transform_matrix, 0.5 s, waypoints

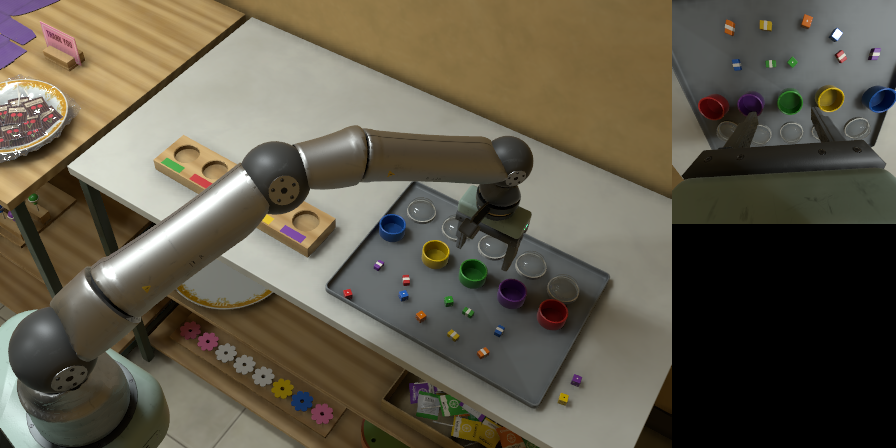R 623 -388 100, 0 0 -100, 1 100 0, 77. Base. Camera -219 -618 1181, 54 34 -77, 54 -84 1
matrix: -1.000 0.009 -0.004 0.623 0.009 1.000 0.002 -0.388 0.004 0.002 -1.000 0.100; gripper: 0.077
base: 0.000 0.000 0.000

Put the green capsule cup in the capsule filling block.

matrix: -1.000 0.009 0.002 0.627 0.009 1.000 0.001 -0.386 -0.002 0.001 -1.000 0.091
